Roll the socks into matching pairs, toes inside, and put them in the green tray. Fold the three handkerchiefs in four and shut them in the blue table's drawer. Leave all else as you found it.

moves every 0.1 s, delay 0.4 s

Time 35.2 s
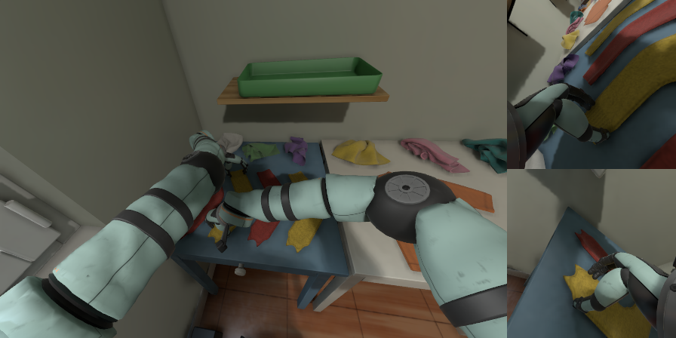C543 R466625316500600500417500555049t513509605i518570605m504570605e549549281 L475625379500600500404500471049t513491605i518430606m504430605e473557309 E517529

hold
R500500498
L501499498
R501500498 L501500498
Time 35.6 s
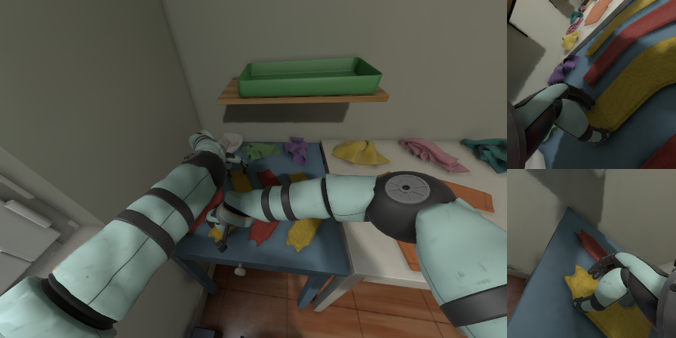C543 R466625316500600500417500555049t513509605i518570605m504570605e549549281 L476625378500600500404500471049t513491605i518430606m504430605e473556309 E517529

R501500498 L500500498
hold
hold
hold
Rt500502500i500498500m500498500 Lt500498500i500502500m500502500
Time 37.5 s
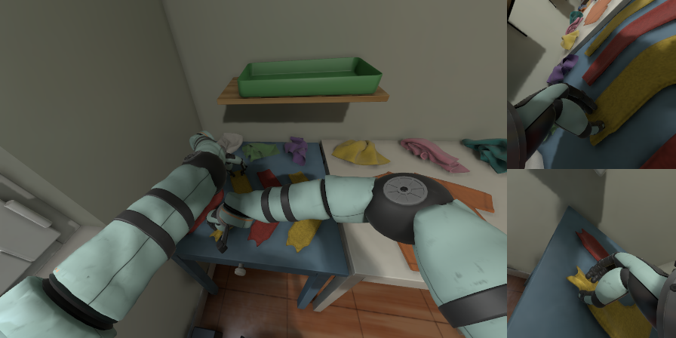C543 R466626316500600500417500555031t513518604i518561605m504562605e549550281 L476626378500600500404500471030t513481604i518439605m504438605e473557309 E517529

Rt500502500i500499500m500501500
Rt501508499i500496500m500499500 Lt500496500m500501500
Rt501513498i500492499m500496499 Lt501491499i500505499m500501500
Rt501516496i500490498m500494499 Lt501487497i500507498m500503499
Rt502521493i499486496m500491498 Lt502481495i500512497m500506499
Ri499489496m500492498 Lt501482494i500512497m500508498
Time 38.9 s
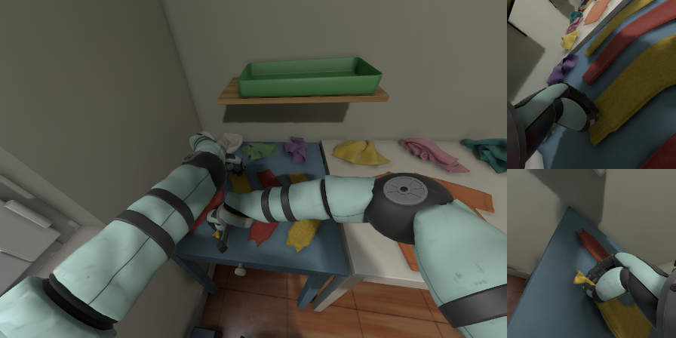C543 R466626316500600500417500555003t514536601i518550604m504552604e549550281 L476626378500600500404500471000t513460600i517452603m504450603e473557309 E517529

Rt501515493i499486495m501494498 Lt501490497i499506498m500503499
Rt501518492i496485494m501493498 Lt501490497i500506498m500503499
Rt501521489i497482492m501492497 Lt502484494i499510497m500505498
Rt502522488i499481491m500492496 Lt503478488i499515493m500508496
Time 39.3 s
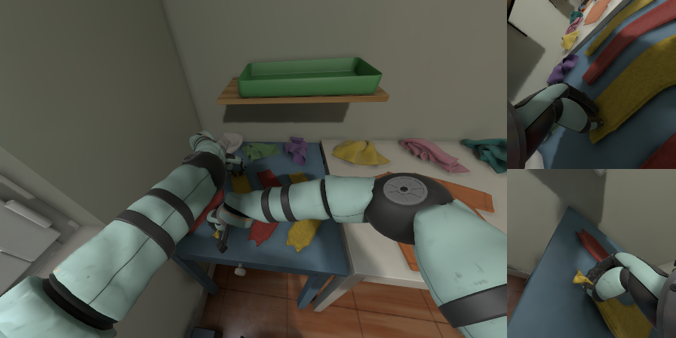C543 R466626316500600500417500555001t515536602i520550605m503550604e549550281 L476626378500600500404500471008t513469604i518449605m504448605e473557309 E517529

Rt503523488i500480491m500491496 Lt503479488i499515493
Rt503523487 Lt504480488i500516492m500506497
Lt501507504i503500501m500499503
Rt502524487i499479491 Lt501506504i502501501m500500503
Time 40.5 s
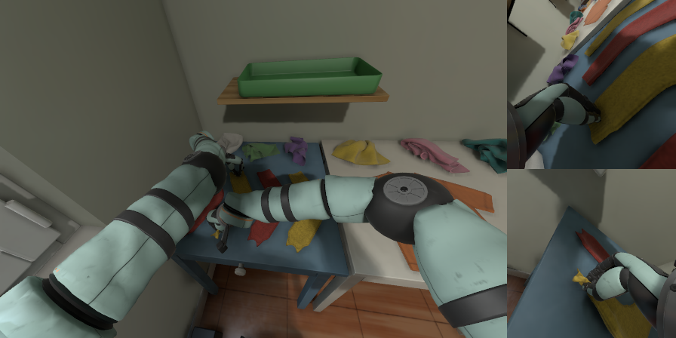C543 R466626316500600500417500555000t515536602i517550605m504548604e549550281 L476626378500600500404500471000t512463605i518455606m503457606e473557309 E517529

Li497522489
L501497498t505473485i498519490m500508495
L501495498t503486493i499510495m500504497
L500493498t502503500i500495501m500496500
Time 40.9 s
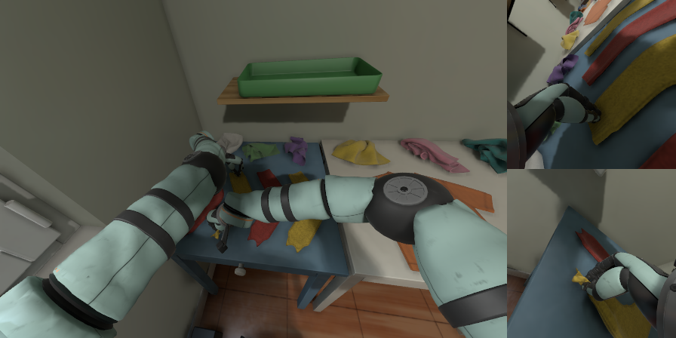C543 R466626316500600500417500555000t515536602i518550605m504548605e549550281 L476626378500600500404500471000t511459604i518458605m504460605e473557309 E517529

L500492498t500511501i499491501m499493501
L500493499t500508501i497495501m499495501
Lt500513501i498494500m499492501
L501497498t500511500i499493499m499491500
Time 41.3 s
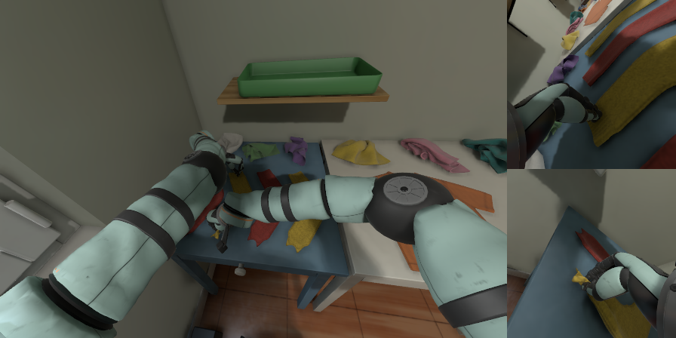C543 R466626316500600500417500555000t515536602i518550605m504548605e549550281 L476625378500600500404500471000t513459604i521460605m504459605e474556309 E517529

hold
Li500495500
hold
hold
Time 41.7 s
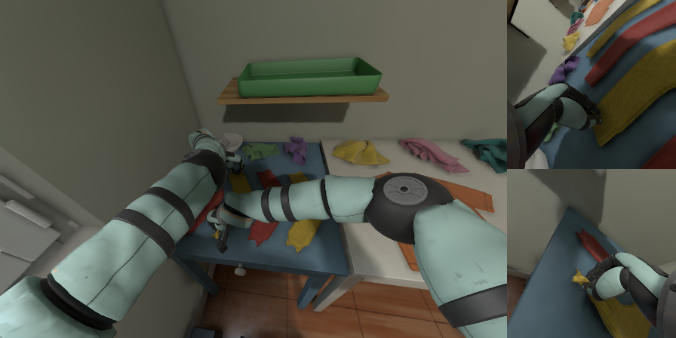C543 R466626316500600500417500555000t515536602i518550605m504548605e549550281 L476623378500600500404500471007t513470605i518451605m503451606e474555309 E517529

hold
Lt500504500i500497500m500497500
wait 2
Lt500500501
Lt500504500i500496500m500496500
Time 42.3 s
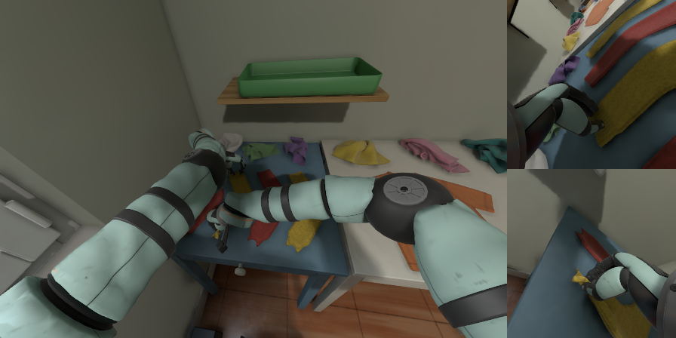C543 R466626316500600500417500555000t515536602i518550605m504548605e549550281 L476623378500600500404500471017t513476604i518446605m503446605e474555309 E517529

hold
hold
hold
hold
hold
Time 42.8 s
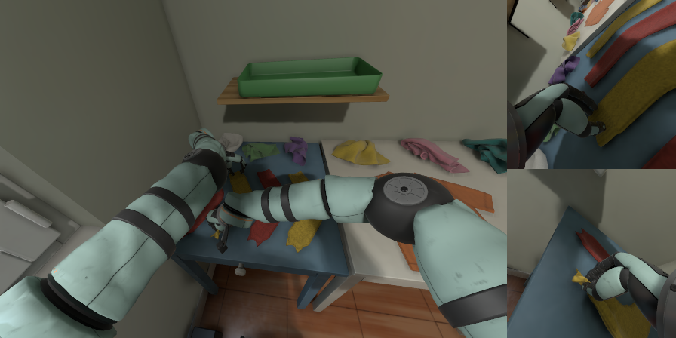C543 R466626316500600500417500555000t515536602i518550605m504548605e549550281 L476623378500600500404500471027t512480605i518441605m503441605e474555309 E517529

Lt500504500i500496500m500496500
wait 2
Lt501500500i499500500m501500500
L500498499t500503500i500496500m500496500
Lt500503500
Li500497500m500497500
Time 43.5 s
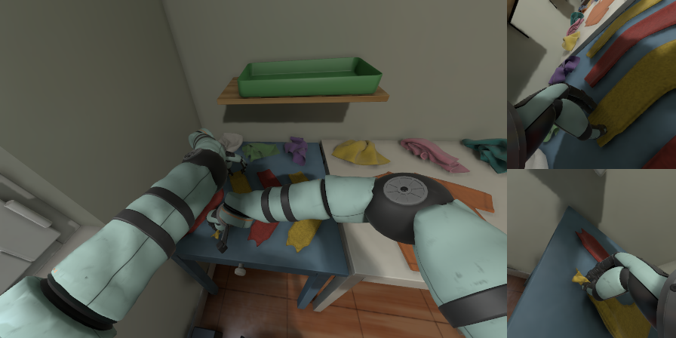C543 R466626316500600500417500555000t515536602i518550605m504548605e549550281 L476623378500600500404500471036t512485604i518437605m503436605e474555309 E517529

Lt500501500i500500499m500500499
Lt500503500i500497500m500498500
Li500497500
Lm500497500
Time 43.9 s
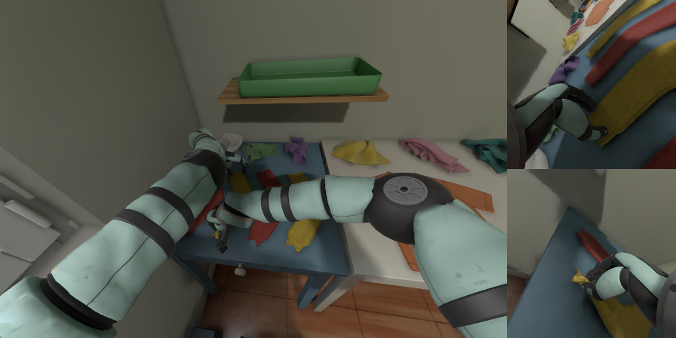C543 R466626316500600500417500555000t515536602i518550605m504548605e549550281 L476623379500600500404500471043t512488604i518433605m503433605e474555309 E517529

Lt500501500i500501500m500499500
Lt500502500i500498500m500498500
hold
Li500498500
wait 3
L501500498
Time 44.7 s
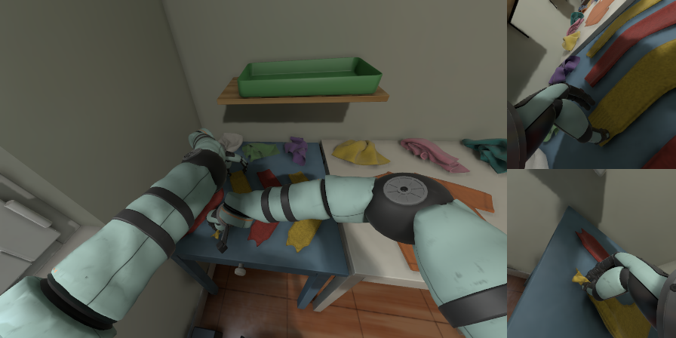C543 R466626316500600500417500555000t515536602i518550605m504548605e549550281 L476623379500600500404500471050t512492604i518429605m503429605e474555309 E517529

L501502498
L500503498
L500504499
L500504499
L500502498
hold
L501500498
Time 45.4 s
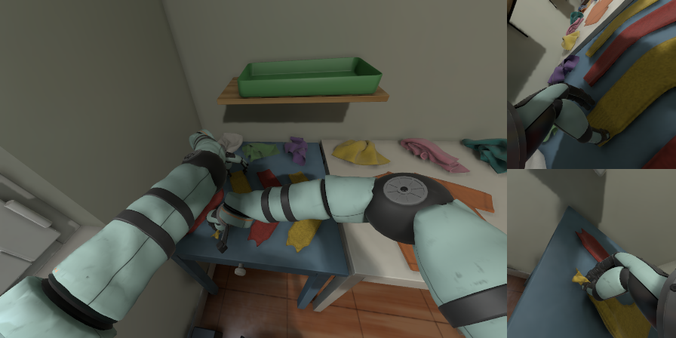C543 R466626316500600500417500555000t515536602i518550605m504548605e549550281 L476625379500600500404500471050t512492604i518429605m503429605e473557309 E517529

Lt501501500
hold
Lt501499501i500501500m500501500
Lt501495500i500502500
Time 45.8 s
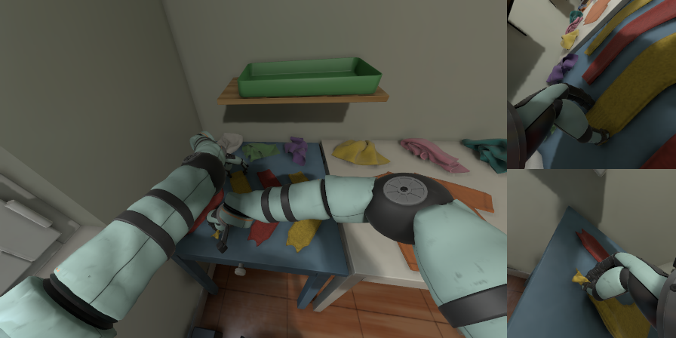C543 R466626316500600500417500555000t515536602i518550605m504548605e549550281 L476626379500600500404500471051t512492604i518429605m503429605e473558310 E517529

Lt501489500i500506500m500503500
L500500498t501483498i500510499m500505499
Lt501482498i500511499m500506499
Lt502479496i499513498m500509499
Lt501490498i500507499
Lt500497500i500503500m500504500
Lt499508502i500496501m500499501
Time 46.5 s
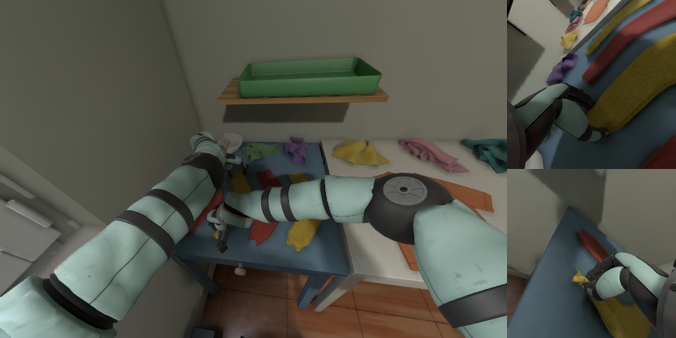C543 R466626316500600500417500555000t515536602i518550605m504548605e549550281 L476626379500600500404500471040t512486604i518434605m503432605e473558310 E517529

Lt499514503i500492502m500496501
Lt499515502i500491501
Lt500514502i500492501
Lt500512501i500494500
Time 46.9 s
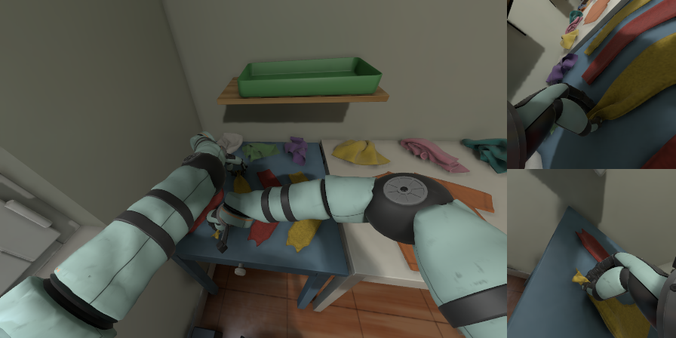C543 R466626316500600500417500555000t515536602i518550605m504548605e548550281 L476626379500600500404500471015t514470602i518445604m503440604e473558309 E517529

Lt500510501i500499500
Lt500505500
Lt500496500i500502500m500501500
Lt501484498i500508499m500504499
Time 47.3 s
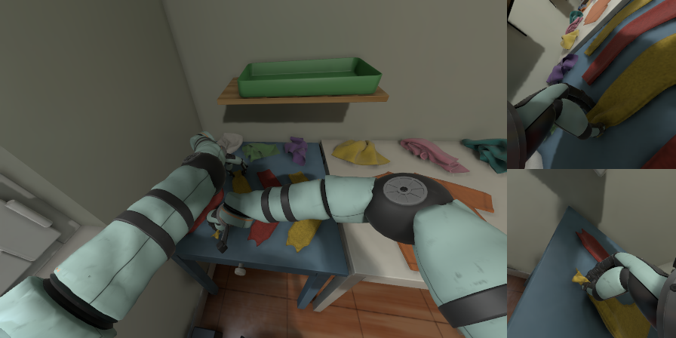C543 R466626316500600500417500555000t515536602i518550605m504548605e549550281 L476626379500600500404500471033t513481604i518437605m503436605e473558310 E517529

Lt502474494i500514497m500507498
Lt503468489i500518495m500510497
Lt503475490i500516495m500510498
Ri499479490 Lt501491497i500507498m500506499
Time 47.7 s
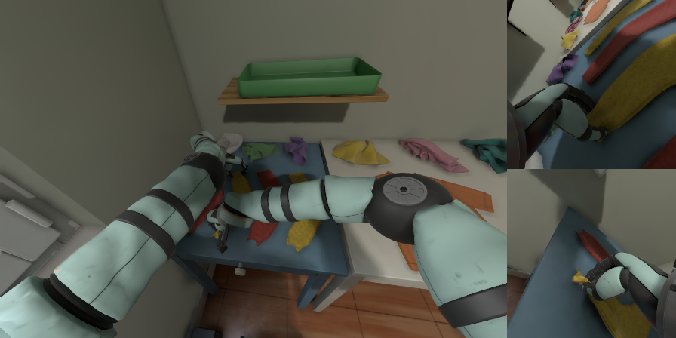C543 R466626316500600500417500555000t515536602i518550605m504548605e548550281 L476626379500600500404500471038t512486604i518436605m503436605e473558310 E517529

Lt500497500i499504500m500502501
Lt500500501i499503500
Lt500500501
Lt500501501i500503500
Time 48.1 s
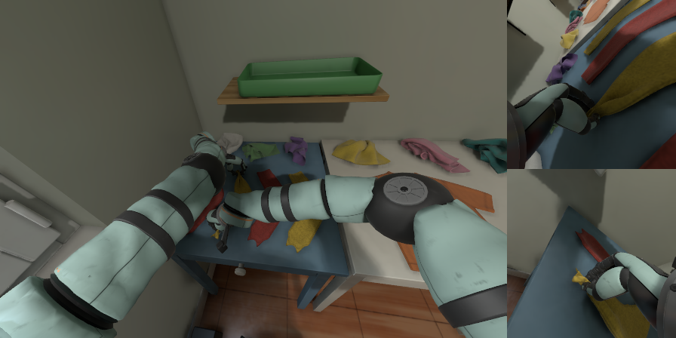C543 R466626316500600500417500555000t515536602i518550605m504548605e549550281 L476627379500600500404500471003t514463599i518448603m503447603e473558309 E517529

Lt500498500i500504499m500502500
Lt501491497i500508498m500504499
Lt501486494i500511496m500506498
Lt502480490i499515494m501508497
Lt502480489i499516493
Li499517493m501507497
Lt503480489m500507497
Li500518493m500508497
Lt503479489
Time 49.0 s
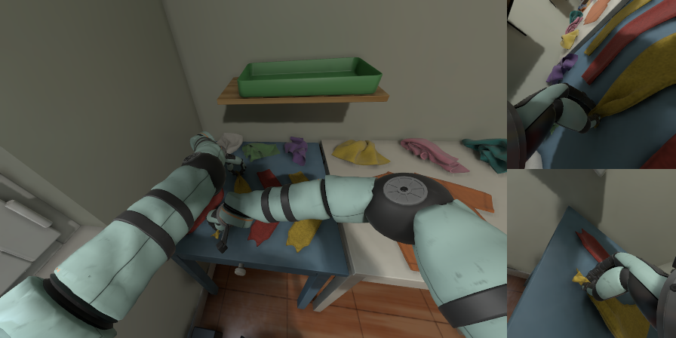C543 R466626316500600500417500555000t514536602i517550605m504548605e549550281 L476626379500600500404500471002t513463601i516448604m504450603e473558309 E517529

hold
Li502519492m500508497
Lt504478488
hold
Lt502478488m501508497
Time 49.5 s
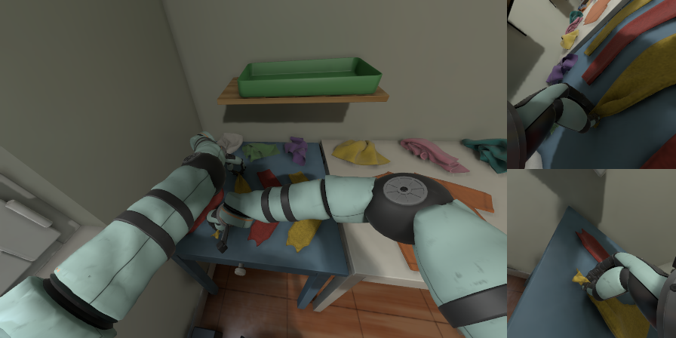C543 R466626316500600500417500555000t514536602i517550605m504548605e549550281 L476626379500600500404500471001t513463601i515449604m503451604e473558310 E517529

R501498498 L500498498
R501495498 L501495498
R501491498 L501491498t502477488
R501487498 L501485498m500508496
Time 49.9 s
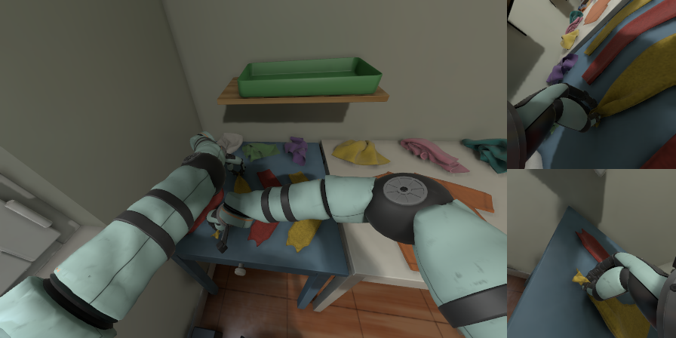C543 R466626316500600500417500555000t514536602i517550605m504548605e549550281 L476626379500600500404500471000t515463602i522450604m503452604e473558309 E517529

R501483498 L501481498i495518492
R501481498 L501479498t502477487
R502479498 L502477498
R504477499 L503475498i491516493e499484501
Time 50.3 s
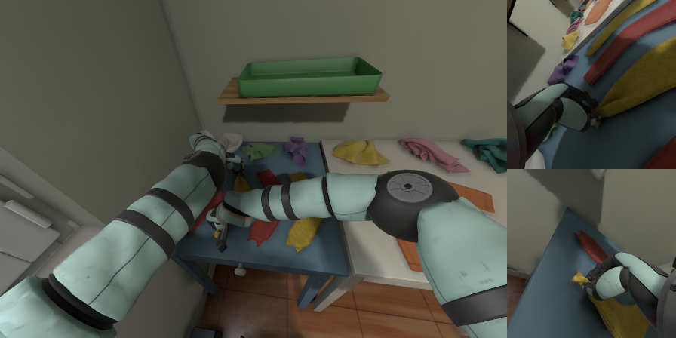C543 R466623316500600500417500555000t514536602i517550605m504548605e549547281 L476623379500600500404500471000t515462602i522450605m503452604e474556309 E517529

R506474498 L505473498m501509496e499480501
R508470497 L508469498e500478500
R509470497 L510470498t503476486e500479499
R508475497 L508474498i493517492e499484499
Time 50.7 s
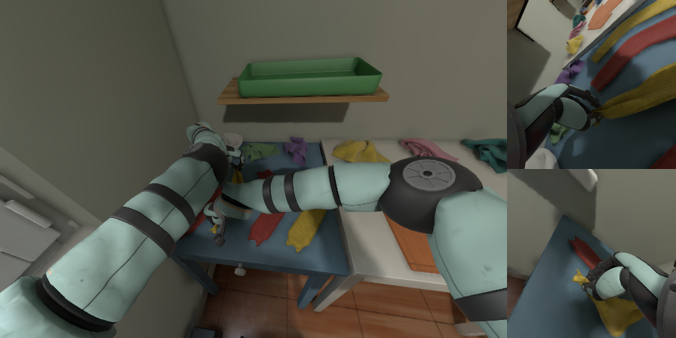C543 R467614316500600500417500555000t514536602i517550605m504548605e551541281 L477614379500600500404500471000t514462602i525452604m503453604e476549309 E517529

R506484497 L505482498e498490500
R503492498
L501497499i500520491
R500498499
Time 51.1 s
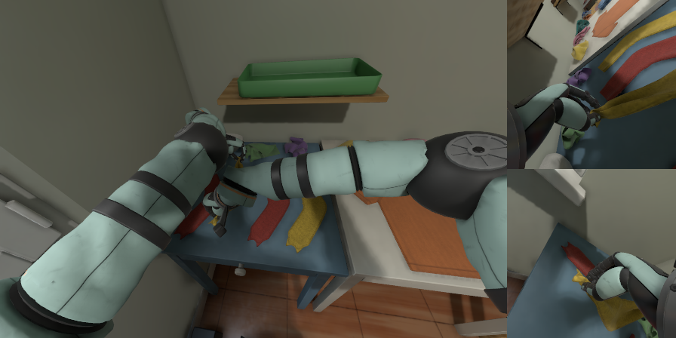C543 R470603316500600500417500555000t514536602i517550605m504548605e556533281 L480603379500600500404500471000t513462602i522452605m503453604e477539308 E517529

hold
hold
hold
hold
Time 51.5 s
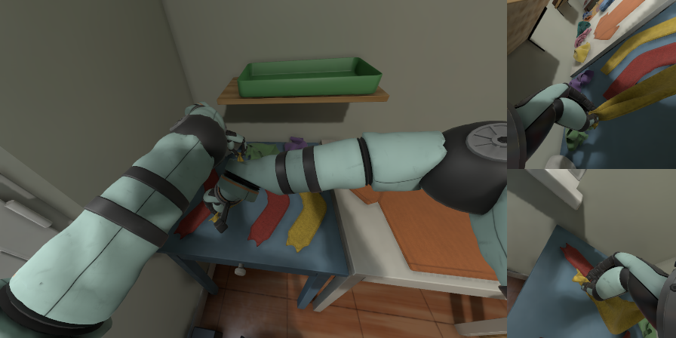C543 R471601315500600500417500555000t514536602i517550605m504548605e557532280 L481601379500600500404500471000t511462602i518451605m502452605e477537307 E517529

hold
hold
B501496500
B502485500
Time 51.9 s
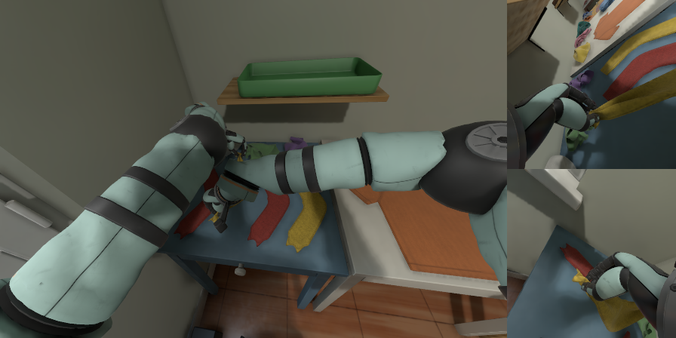C543 R471601315500600500417500555000t514536602i517550605m504548605e556532280 L481601379500600500404500471000t512462602i519451605m502452605e477537307 E517529

B504471500
B506458500
B507449500
B507444500
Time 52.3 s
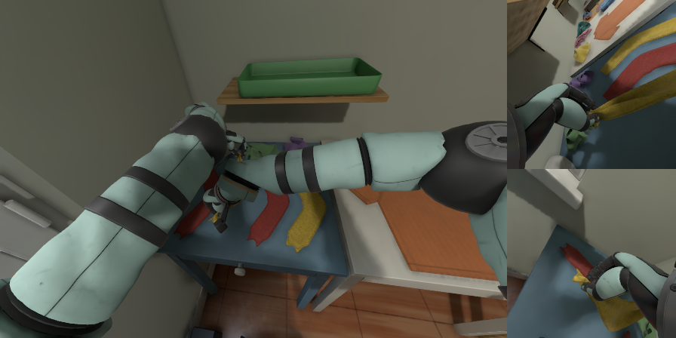C543 R472601315500600500417501555000t514536602i517550605m504548605e559532280 L481601378501600500404501471000t512462602i519451605m502452605e480537307 E517529

B508444500
L497498498 B507448500
B506455500
B505467500
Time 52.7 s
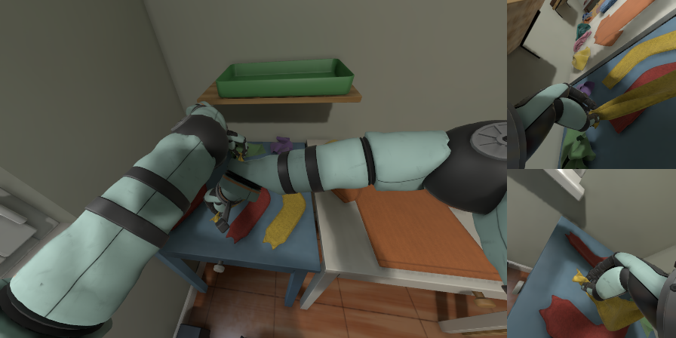C543 R472601315500600500417500555000t514536602i517550605m504548605e554532281 L481601378500600500404500471000t512462602i519451605m502452605e475537307 E517529

B503481500
hold
hold
hold
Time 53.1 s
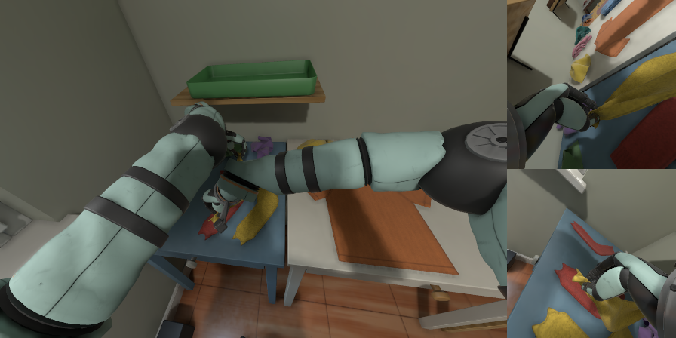C543 R470600315499600500417499555000t514536602i517550605m504548605e555532281 L480600379500600500404500471000t512462602i519451605m502452605e476537308 E517529

Rt502525486
hold
hold
hold
